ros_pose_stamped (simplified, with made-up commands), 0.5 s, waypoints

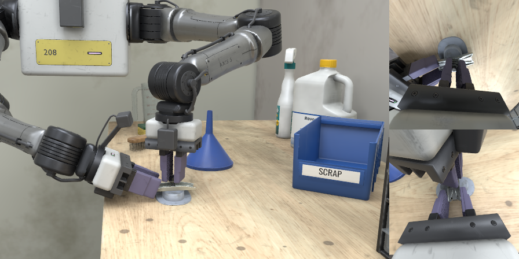R 564 219 26, -9 91 -39, 99 10 0, 27. L 558 261 45, 0 0 -100, 35 94 0, 13. Camera 1316 222 277, -98 10 -19, 10 99 2
right_pose: {position: {x: 0.5639, y: 0.2185, z: 0.0264}, orientation: {x: -0.559, y: -0.619, z: -0.369, w: 0.408}}
right_gripper: {position: 0.0265}
left_pose: {position: {x: 0.5584, y: 0.2613, z: 0.0446}, orientation: {x: 0.180, y: 0.984, z: 0.001, w: 0.001}}
left_gripper: {position: 0.0129}

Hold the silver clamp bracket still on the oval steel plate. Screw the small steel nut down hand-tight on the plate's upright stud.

right_pose: {position: {x: 0.5638, y: 0.2187, z: 0.0264}, orientation: {x: -0.560, y: -0.619, z: -0.370, w: 0.408}}
right_gripper: {position: 0.0216}
left_pose: {position: {x: 0.5594, y: 0.2616, z: 0.0446}, orientation: {x: 0.163, y: 0.987, z: 0.001, w: 0.001}}
left_gripper: {position: 0.0279}
